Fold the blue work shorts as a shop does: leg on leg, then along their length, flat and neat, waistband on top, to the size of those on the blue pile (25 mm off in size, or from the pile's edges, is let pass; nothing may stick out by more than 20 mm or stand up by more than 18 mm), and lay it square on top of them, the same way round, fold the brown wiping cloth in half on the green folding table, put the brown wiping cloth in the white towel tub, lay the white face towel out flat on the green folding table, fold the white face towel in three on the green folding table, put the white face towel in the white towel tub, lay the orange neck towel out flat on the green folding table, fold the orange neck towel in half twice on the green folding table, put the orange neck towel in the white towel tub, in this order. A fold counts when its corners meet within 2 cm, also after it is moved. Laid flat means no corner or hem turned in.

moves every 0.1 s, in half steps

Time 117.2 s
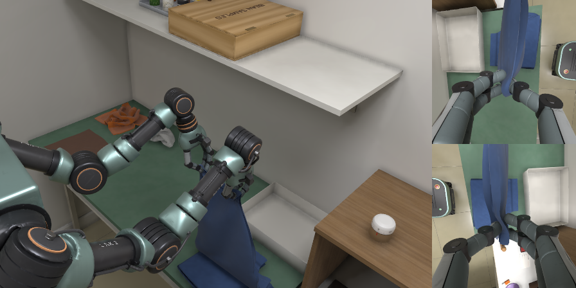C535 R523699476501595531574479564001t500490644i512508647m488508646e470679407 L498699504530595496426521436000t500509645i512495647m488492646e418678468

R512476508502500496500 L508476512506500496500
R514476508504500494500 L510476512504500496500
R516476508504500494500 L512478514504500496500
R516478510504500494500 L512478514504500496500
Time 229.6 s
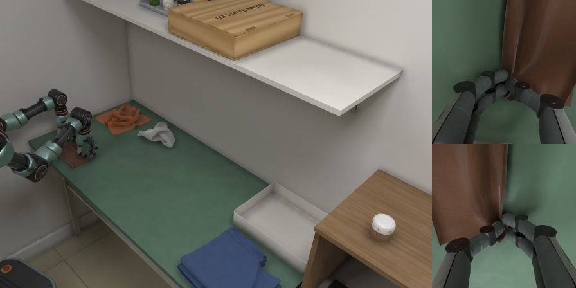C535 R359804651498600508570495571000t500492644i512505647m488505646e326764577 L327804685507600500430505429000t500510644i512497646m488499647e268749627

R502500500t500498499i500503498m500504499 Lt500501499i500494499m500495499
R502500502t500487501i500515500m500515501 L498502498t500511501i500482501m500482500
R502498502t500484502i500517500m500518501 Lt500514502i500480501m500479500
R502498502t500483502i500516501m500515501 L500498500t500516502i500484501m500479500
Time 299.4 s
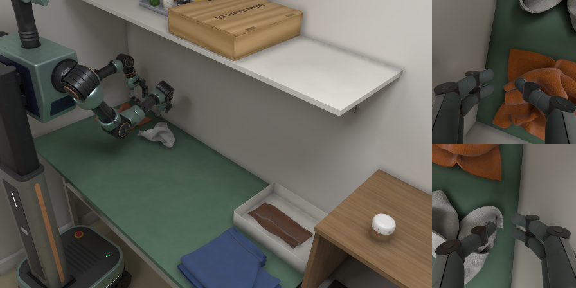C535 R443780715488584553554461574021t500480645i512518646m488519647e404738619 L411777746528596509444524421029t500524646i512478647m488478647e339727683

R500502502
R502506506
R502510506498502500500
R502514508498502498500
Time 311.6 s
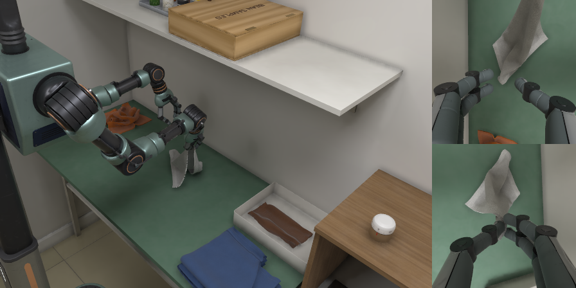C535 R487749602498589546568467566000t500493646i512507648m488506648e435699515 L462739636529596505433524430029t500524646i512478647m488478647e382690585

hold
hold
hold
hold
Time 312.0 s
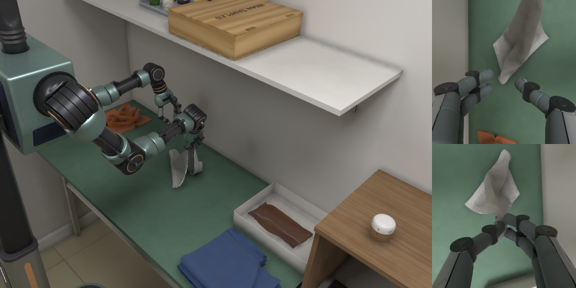C535 R487749602498589546567467566000t500493646i512507648m488506648e435699515 L462739637529596505433524430029t500524646i512478647m488478647e382690585

R498502496 L498502496
R498514498e504514502 L498514498e502514504
R498530500e504532502 L498530498e502532504
R498544500e504540502 L498544498e502540504
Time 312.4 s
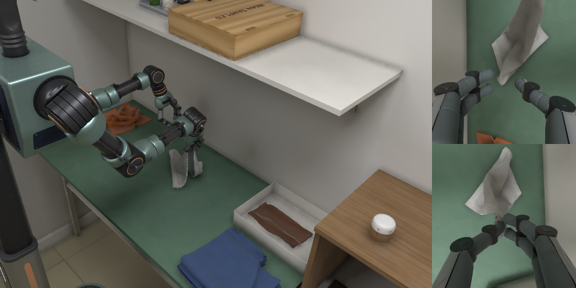C535 R487753602498589546567467566000t500493646i512507648m488506648e435703515 L462743637529596505433524430029t500524646i512478647m488478647e382693585

R498552500e504540502 L498552500e500540504
R498548498e504540502 L498546498e502538504
R498538498e504538502 L498538498e502536504
R498534498e504538502 L498536498e502536504
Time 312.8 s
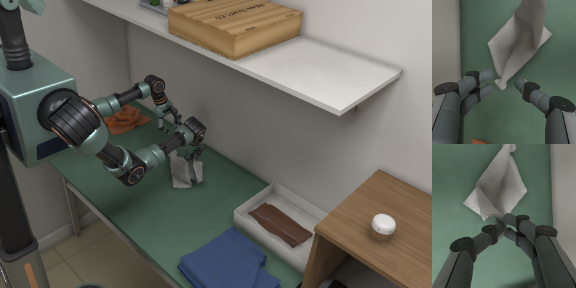C535 R487764602498589546568467566000t500493646i512507648m488506648e435712515 L462754637529596505433524430029t500524646i512478647m488478647e381703585

R498536498e504538502 L498538498e502538504
R498538498e504540502 L498538498e502538504
R498532498e504540502 L498532498e502538504
R498516498e502530504 L498516498e504528504
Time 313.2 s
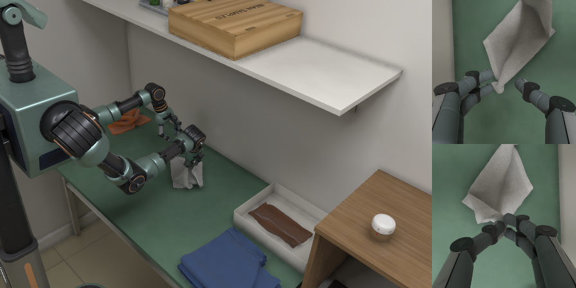C535 R487772602498589546567467566000t500493646i512507648m488506648e435721515 L462762637529596505433524430029t500524646i512478647m488478647e381712585

R498504498
hold
hold
hold
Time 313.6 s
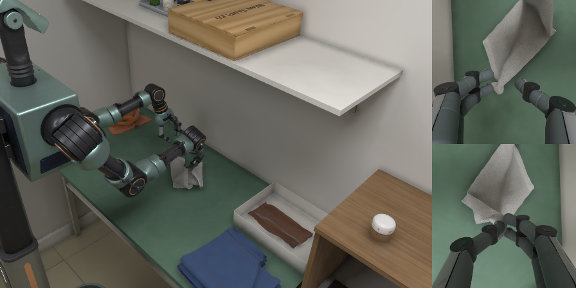C535 R487773602498589546567467566000t500493646i512507648m488506648e435723515 L462763637529596505433524430029t500524646i512478647m488478647e382713585

hold
hold
B502492500
B505478499
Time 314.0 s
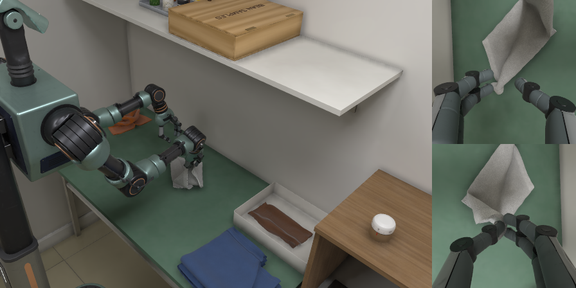C535 R487773602498589546567467566000t500493646i512507648m488506648e436723514 L463763637529595505433524430029t500524646i512478647m488478647e382713585

B508462499
B510452499
B511449498
B511451498
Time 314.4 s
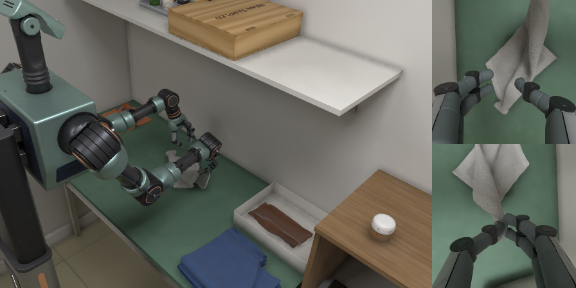C535 R505773590498589546568467566000t500493646i512507648m488506648e453723503 L481763625529596505433524430029t500524646i512478647m488478647e399713574

B509461499
B506475499
hold
hold
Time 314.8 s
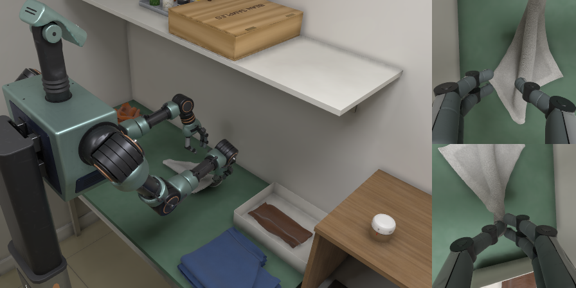C535 R516773582498589546568468566000t500493646i512507648m488506648e463723497 L492763617529596505433524430029t500524646i512478647m488478647e410714567

hold
hold
hold
hold
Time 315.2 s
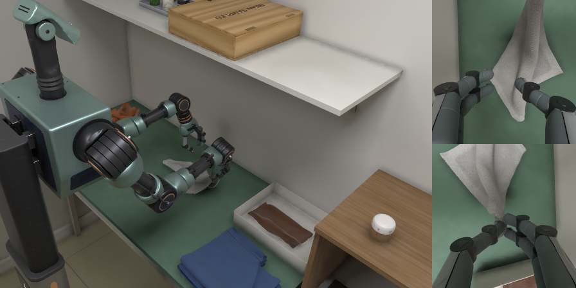C535 R514773584498589546568467566000t500493646i512507648m488506648e462723497 L490763619529596505433524430029t500524646i512478647m488478647e409713568

hold
hold
hold
hold
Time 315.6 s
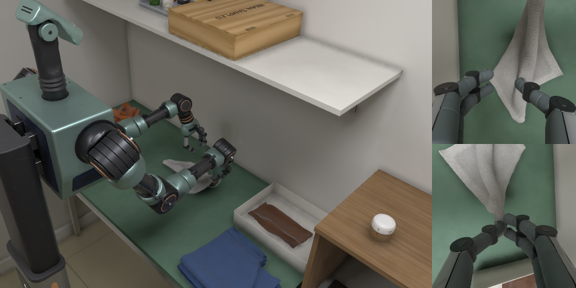C535 R515773583498589546568467566000t500493646i512507648m488506648e463723497 L490763618529596505433524430029t500524646i512478647m488478647e409713567

hold
hold
R496498506 B499499498
R490498520500498500500 B497496494
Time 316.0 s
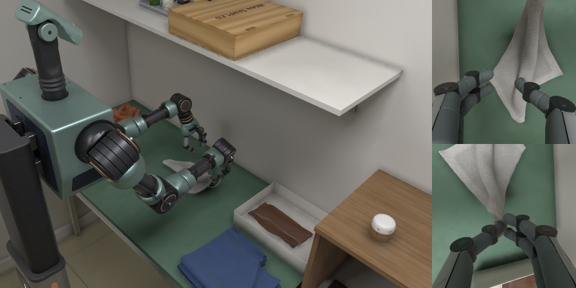C535 R515773584498589546568467566000t500493646i512507648m488506648e462723497 L491763618529596505433524430029t500524646i512478647m488478647e410713567

R483496532500496500500 B495493490
R479496536500494500500 B493492488
R479496538 B493492487
R483498534502496500500 B494492489
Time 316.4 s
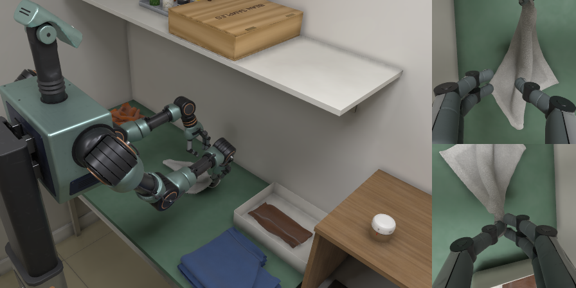C535 R515773583498589546568468565000t500493646i512507648m488506648e463719496 L495763610529596504430524433029t500524646i512478647m488478647e412714562

R486498526 B496494492
R494498514500498500500
hold
hold
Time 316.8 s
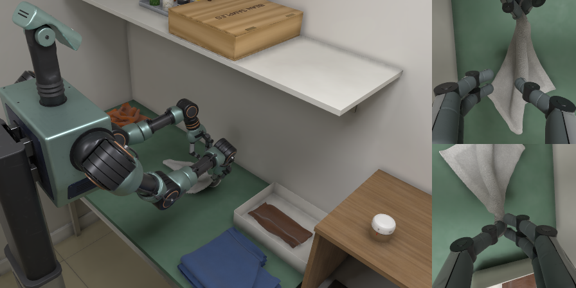C535 R515773583498589546568467566000t500493646i512507648m488506648e464717496 L498763607529596504429524434029t500524646i512478647m488478647e414713560

hold
hold
hold
hold
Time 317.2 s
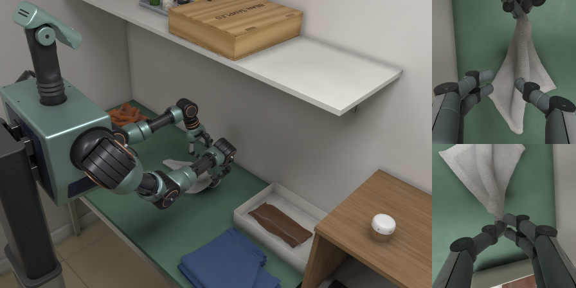C535 R515773584498589546568468566000t500493646i512507648m488506648e464717496 L497763607529596504429524433029t500524646i512478647m488478647e414713560

hold
hold
hold
L496498498i500499500m500499500
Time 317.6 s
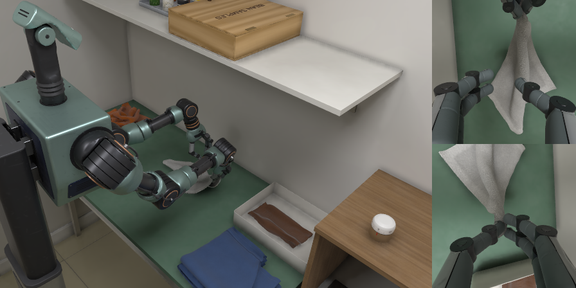C535 R515773584498589546568468566000t500493646i512507648m488506648e464717496 L497763607529596503429524434029t500524646i512478647m488478647e414713560

L492502498t500505500i500495500m500495500
L484508500500498500500
L476516504498496502500i500496500m500496500
L468524503496494502500
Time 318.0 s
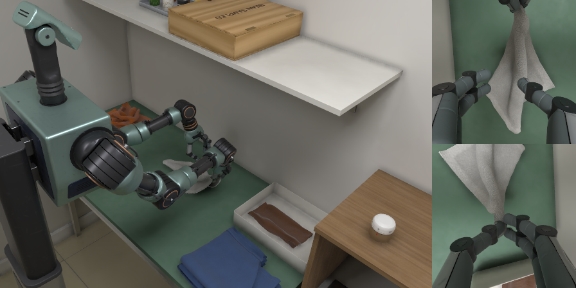C535 R515773584498589546568467566000t500493646i512507648m488506648e464717496 L494765608529596503430523432038t500528646i512473647m488473647e412715560

L462528503496494502500
L458532501498494502500
L460532499498494502500
L460534495496494502500
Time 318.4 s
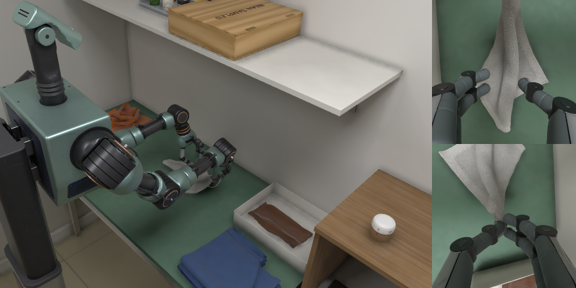C535 R515773584498589546568468566000t500493646i512507648m488506648e464717496 L486773608527596502433521429039t500529646i512473647m488473647e406720559

L464534491496492502500
L466536487496492502500
L470534485498494502500
L470534481496494504500
